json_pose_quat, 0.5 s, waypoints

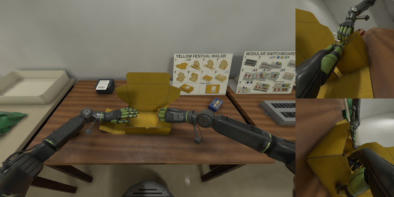R 471 -105 58, 62 23 -75, -10 97 22, 49, tips 15 15 124, 21 78 126, 4 79 125, -13 79 121, -27 81 109. L 459 130 6, 0 -60 -80, -18 79 -59, 29, tips 51 -105 75, 27 -143 97, 4 -154 102, -18 -145 97, -39 -123 85. Base. Head 0 45. Camera 100 -1 585, 71 0 -71, 0 -100 0
{"right": {"position": [0.471, -0.105, 0.058], "rotation": [0.330, -0.011, 0.936, 0.119], "gripper": 0.049, "thumb": [0.015, 0.015, 0.124], "index": [0.021, 0.078, 0.126], "middle": [0.004, 0.079, 0.125], "ring": [-0.013, 0.079, 0.121], "little": [-0.027, 0.081, 0.109]}, "left": {"position": [0.459, 0.130, 0.006], "rotation": [0.027, 0.084, -0.945, 0.316], "gripper": 0.029, "thumb": [0.051, -0.105, 0.075], "index": [0.027, -0.143, 0.097], "middle": [0.004, -0.154, 0.102], "ring": [-0.018, -0.145, 0.097], "little": [-0.039, -0.123, 0.085]}, "base": [0.000, 0.000, 0.000], "head": [-0.001, 0.785]}

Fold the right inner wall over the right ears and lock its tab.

{"right": {"position": [0.474, -0.107, 0.053], "rotation": [0.336, -0.011, 0.934, 0.122], "gripper": 0.045, "index": [0.021, 0.077, 0.125], "middle": [0.004, 0.073, 0.125], "ring": [-0.013, 0.073, 0.121], "little": [-0.027, 0.077, 0.109]}, "left": {"position": [0.455, 0.130, -0.010], "rotation": [0.035, 0.087, -0.948, 0.304], "gripper": 0.031, "thumb": [0.053, -0.103, 0.078], "middle": [0.004, -0.153, 0.103], "little": [-0.041, -0.119, 0.090]}}
